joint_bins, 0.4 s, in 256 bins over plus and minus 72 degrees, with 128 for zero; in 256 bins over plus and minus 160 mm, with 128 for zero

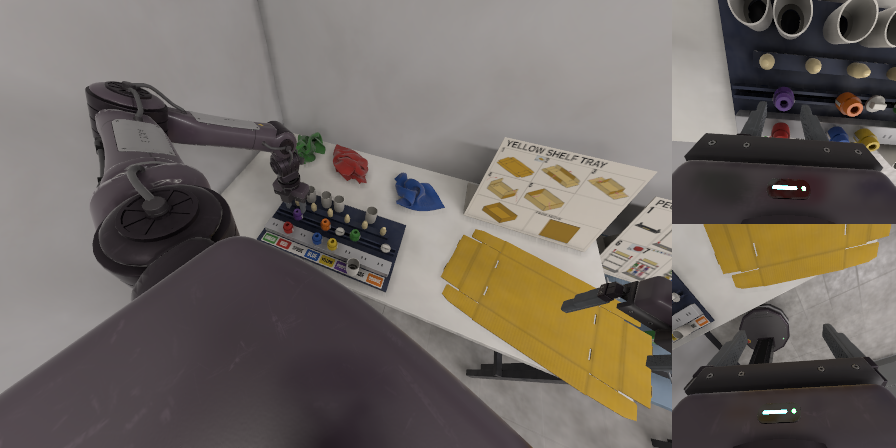R joints -45 134 48 112 -72 24 149, 452 -239 1140, 0 0 -100, 0 -100 0, 110. L joints 80 85 -112 94 -58 -3 119, 359 497 893, 0 0 -100, 36 -93 0, 48. Torso joints 845. Base. Head 44 57. Camera 105 50 1542, 39 38 -84, 69 -72 0

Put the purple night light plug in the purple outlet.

128 128 128 128 128 128 128 255 119 121 125 120 140 130 128 112 128 128 128 128 128 128
